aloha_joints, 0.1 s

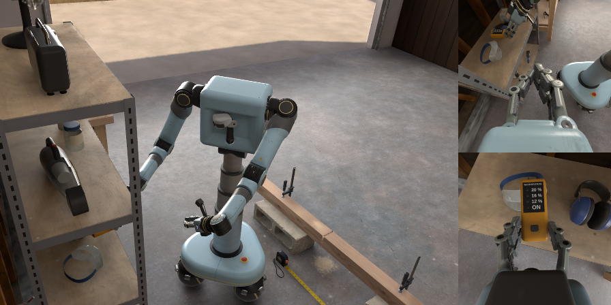R joints -3 22 97 -7 -54 41, 486 -452 707, 61 -37 -71, -49 -87 3, 50. L joints 52 -12 39 49 -105 71, 525 -60 863, -40 -75 -52, -84 53 -12, 0. Torso joints 414. Camera 1826 414 2093, -82 -20 -53, -27 96 6
[0.905, -0.212, 0.685, 0.860, -1.839, 1.243, 0.00, -0.055, 0.386, 1.688, -0.122, -0.942, 0.715, 0.49, 0.414]

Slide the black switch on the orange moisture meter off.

[0.906, -0.212, 0.684, 0.860, -1.839, 1.242, 0.00, 0.002, 0.369, 1.525, -0.201, -0.916, 0.868, 0.39, 0.414]
